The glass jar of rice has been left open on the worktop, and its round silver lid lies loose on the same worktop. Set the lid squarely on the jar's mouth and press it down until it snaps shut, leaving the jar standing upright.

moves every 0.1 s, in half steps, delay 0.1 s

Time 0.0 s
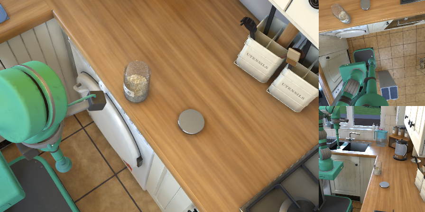C565 R467678293500600500560500420040e373619297

hold
R510504508
R525514518
R544526531
R559536541
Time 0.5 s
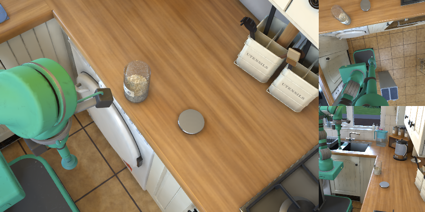C565 R471680295500600500560500420040e375619297

R570544548
R575544551
R575546554
R574546552
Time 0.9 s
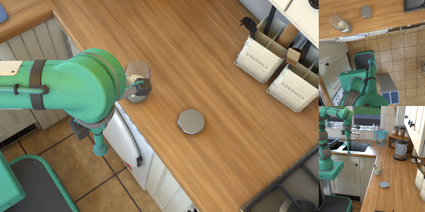C565 R486690306499600499560500420040e389619297

R574546552
R575546554
R575546554
R574544552
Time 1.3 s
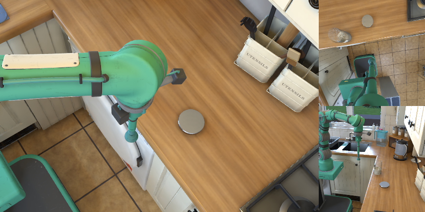C565 R503700318499600499560500420040e407622301

R574544552
R572546553
R572548551
R572550551
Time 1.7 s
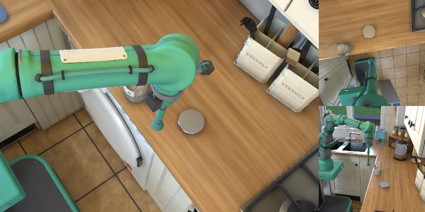C565 R519711330499600499560500420040e424630307

R570552550
R568554549
R567558547
R566562546
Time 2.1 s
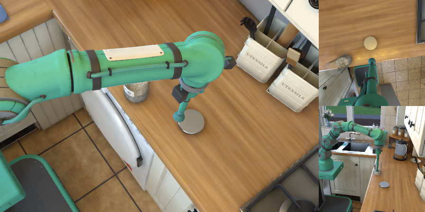C565 R535723342499600499560500420040e441641314

R557564540
R545566532
R530560521
R515548511
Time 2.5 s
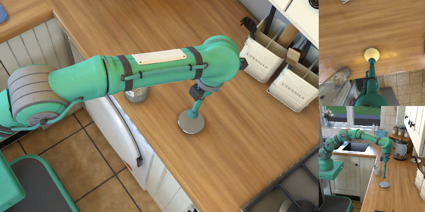C565 R547738350499600499560500420040e455656321

R505528503
R500508500
hold
hold
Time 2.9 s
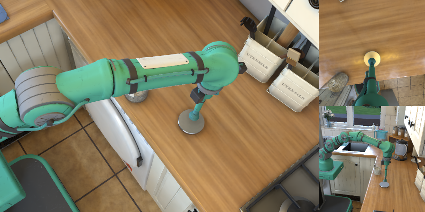C565 R548744351500600500560500420040e457659322

R499498499
hold
hold
R497496497
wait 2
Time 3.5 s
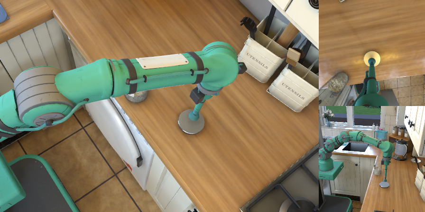C565 R548744351500600500560500420040e457659321

hold
R497514497500500500460
R496530496
R496536496
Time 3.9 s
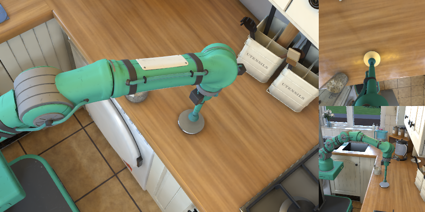C565 R548746351500600500560500420040e457659321

R497530497
R497524500
R497516500
R500506500
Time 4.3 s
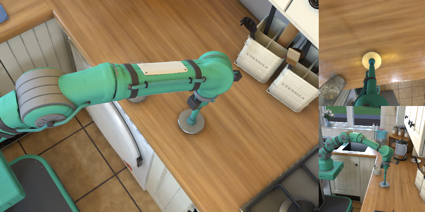C565 R547753351500600500560500420000e457660321

hold
hold
R500486500
R499462501
R496434504
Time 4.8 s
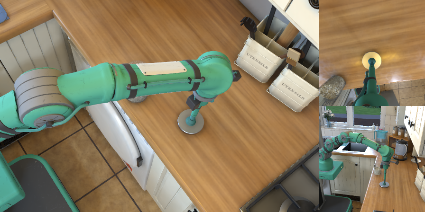C565 R547752350500600500560500420000e457660321

R488420508
R477414513
R468412518
R455418524
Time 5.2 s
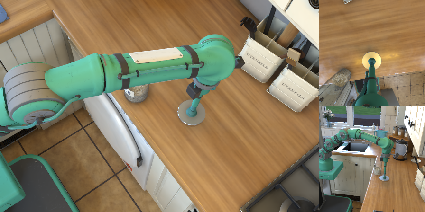C565 R544735352501600500560500420000e453654321

R446426530
R437436535
R431448537
R431460537
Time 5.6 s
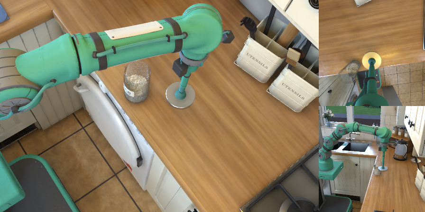C565 R532719358501600500560499420000e443644322

R437470535
R450480529
R465486521
R484494512
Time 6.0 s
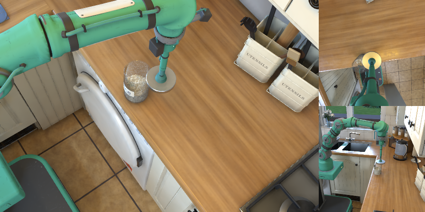C565 R518712366501600500560499420000e432637323

R496500504
hold
hold
hold
hold
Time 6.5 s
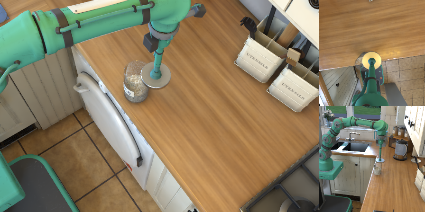C565 R516711367500600500560500420000e431636323

R504500502
hold
R504502502
hold
R503500500
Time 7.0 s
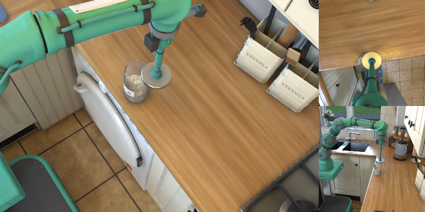C565 R516711368500600500560500420000e431636323

hold
R491500505
R475502514
R461502522
R452504527
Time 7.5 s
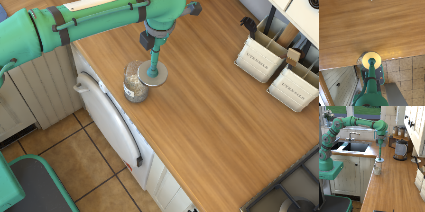C565 R512711370500600500560500420000e429635323

R455508524
R468512518
R481516512
R494518505
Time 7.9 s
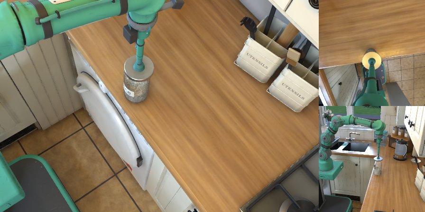C565 R503714374500600500560499420000e423632323

R500518500
R503516500
R503516500
R501516499
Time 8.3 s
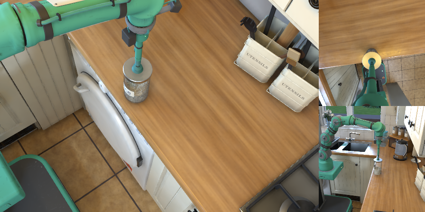C565 R503717375500600500560500420000e422632323

R501512499
hold
hold
hold
R503508500
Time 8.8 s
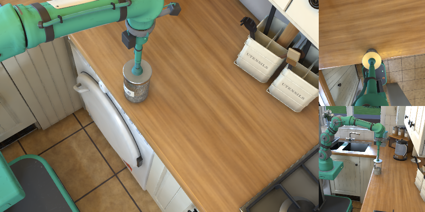C565 R503719374500600500560500420000e423633323

R503516500
R503520500
R503528500
R503534500
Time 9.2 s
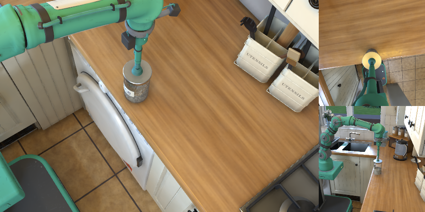C565 R503720375501600500560500420000e423633323

R501540499
R501542499
hold
hold
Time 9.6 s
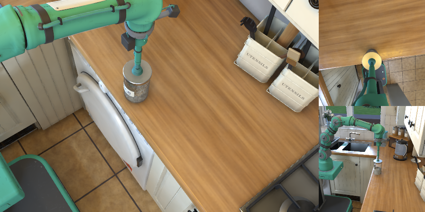C565 R503721375501600500560500420000e423633323

hold
R501528499499500501530
R501522499
R501514499
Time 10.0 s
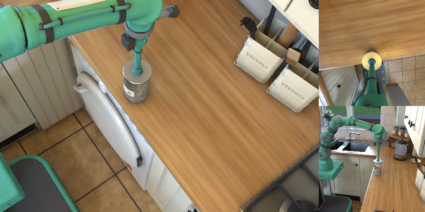C565 R503722375501600500560500420000e423633323

R501504499
R501484499
R499458499
R497440497
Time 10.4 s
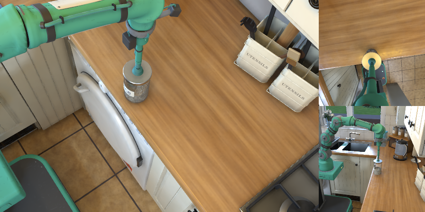C565 R503720375500600500560500420040e422633323

R492422494
R479416486
R468418480
R464434475
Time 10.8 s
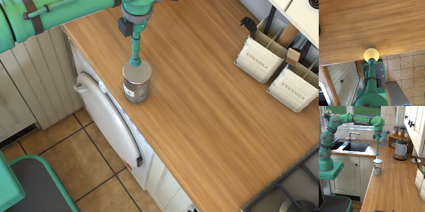C565 R500703373501600500560499420040e420630321

R467454478
R481476488
hold
hold
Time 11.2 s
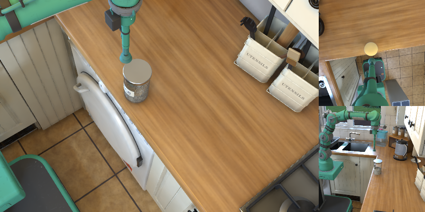C565 R495695369501600500560500420040e414627317

R499500499
hold
hold
hold
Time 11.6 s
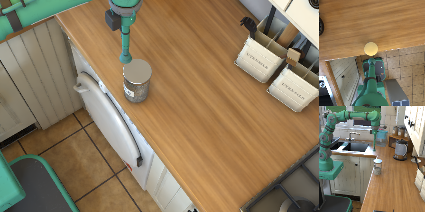C565 R495695369500600500560500420040e414627317

hold
hold
hold
hold
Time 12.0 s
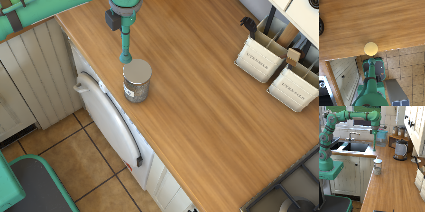C565 R495695369500600500560500420040e414627318

done
